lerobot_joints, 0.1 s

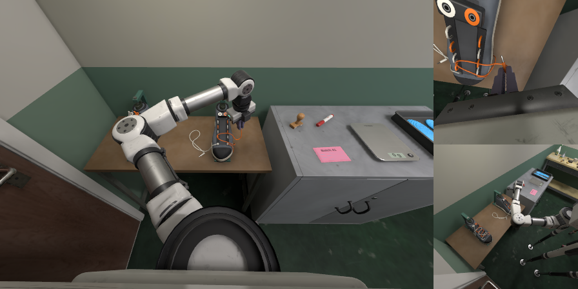R joints -45 91 81 109 91 89 -95, 736 -101 143, 13 -12 -98, 51 -84 17, 5. Torso joints 618. Base. Camera 246 1 604, 63 1 -77, 1 -100 0
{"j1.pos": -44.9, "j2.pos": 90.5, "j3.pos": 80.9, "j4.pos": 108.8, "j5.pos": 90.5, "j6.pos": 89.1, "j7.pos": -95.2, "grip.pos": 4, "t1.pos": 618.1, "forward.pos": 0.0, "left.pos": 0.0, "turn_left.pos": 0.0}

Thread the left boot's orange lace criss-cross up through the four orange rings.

{"j1.pos": -52.6, "j2.pos": 87.6, "j3.pos": 79.2, "j4.pos": 115.0, "j5.pos": 92.6, "j6.pos": 84.7, "j7.pos": -112.5, "grip.pos": 0, "t1.pos": 618.1, "forward.pos": 0.0, "left.pos": 0.1, "turn_left.pos": 0.0}
